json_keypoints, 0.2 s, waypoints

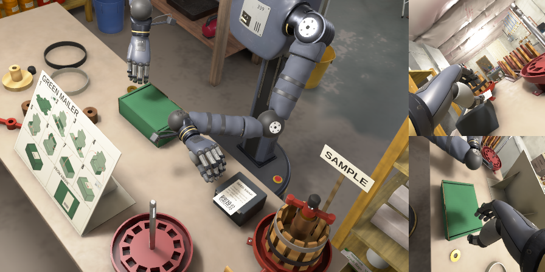R 506 -106 165, -5 -12 -99, 56 82 -13, 51, tips 15 14 124, 21 80 125, 4 79 125, -12 81 122, -27 82 109. L 573 361 125, 8 80 -60, -9 -59 -80, 29, tips 15 -25 124, 21 -68 125, 4 -69 125, -12 -69 122, -27 -71 109. Base. Camera 1146 917 1140, -47 -50 -73, -79 61 10
{"right": {"points": [512.1, -91.1, 283.4, 485.9, -135.0, 169.3, 525.2, -76.9, 159.8], "thumb": [15.1, 14.0, 124.4], "index": [21.2, 80.2, 125.0], "middle": [4.0, 79.4, 124.9], "ring": [-12.3, 80.9, 121.7], "little": [-27.5, 82.4, 109.3]}, "left": {"points": [563.1, 264.8, 196.3, 570.7, 346.0, 104.8, 575.1, 375.1, 144.3], "thumb": [14.7, -24.5, 124.1], "index": [21.1, -68.4, 125.2], "middle": [4.1, -69.3, 125.0], "ring": [-12.5, -69.4, 121.6], "little": [-27.2, -71.4, 109.4]}, "base": [0.0, 0.0, 0.000]}

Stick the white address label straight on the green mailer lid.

{"right": {"points": [512.4, -91.3, 283.3, 485.6, -135.1, 169.2, 525.4, -76.8, 159.6], "thumb": [14.9, 12.9, 124.4], "index": [21.1, 80.4, 125.0], "middle": [4.0, 79.7, 125.1], "ring": [-12.3, 80.1, 121.7], "little": [-27.6, 82.5, 109.3]}, "left": {"points": [564.2, 264.3, 195.6, 571.3, 346.6, 105.1, 575.2, 375.4, 145.2], "thumb": [14.8, -24.2, 124.1], "index": [21.0, -68.5, 124.9], "middle": [4.0, -68.8, 124.9], "ring": [-12.5, -70.0, 121.6], "little": [-27.2, -71.3, 109.4]}, "base": [0.0, 0.0, -0.001]}
